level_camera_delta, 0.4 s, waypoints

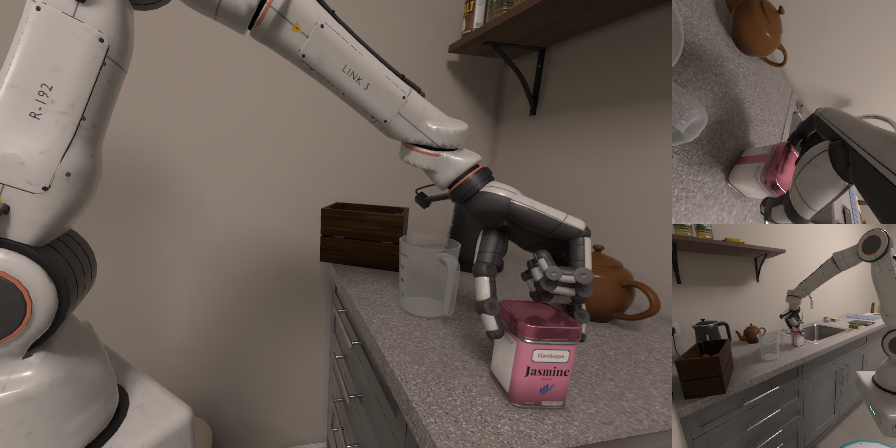R 275 214 400, 1 90 -44, 100 -1 0, 57, tips 22 13 177, 22 120 179, 9 62 105, -14 57 93, -30 56 84. Camera 310, 1 21 98, 100 -3 0

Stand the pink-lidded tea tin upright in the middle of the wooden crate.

R500501500500500500474t499504500i499494499m500500501r500501500l500500500
